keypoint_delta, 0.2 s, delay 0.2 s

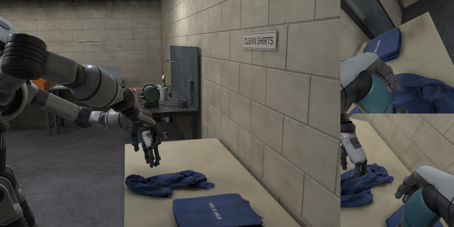R -124 450 1398, 0 100 -1, 80 1 60, 70, tips 22 13 153, 30 103 155, 6 103 155. L -124 632 1659, 0 100 0, -50 0 87, 38, tips 22 -29 153, 30 -87 155, 6 -88 155. Base. Camera 774, -1 22 98, 100 3 0

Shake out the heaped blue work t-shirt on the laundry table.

R500500500496500497504500503t500499500i500501500m500500500 L511546469511500509491500490t500500500i500500500m500500500 B500500500
